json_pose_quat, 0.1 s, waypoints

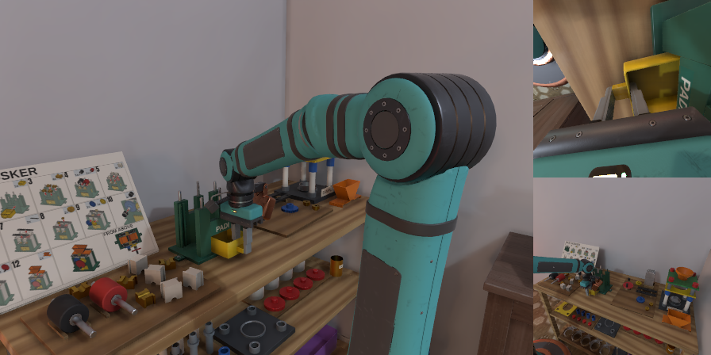R 510 -155 36, -1 -1 -100, 100 5 -1, 27. Base. Camera -149 453 464, 66 -70 -26, -73 -69 0
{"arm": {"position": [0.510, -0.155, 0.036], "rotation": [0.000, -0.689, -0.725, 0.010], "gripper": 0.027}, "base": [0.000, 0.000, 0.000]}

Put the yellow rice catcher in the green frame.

{"arm": {"position": [0.522, -0.154, 0.035], "rotation": [-0.001, -0.688, -0.725, 0.008], "gripper": 0.000}, "base": [-0.001, 0.000, 0.000]}
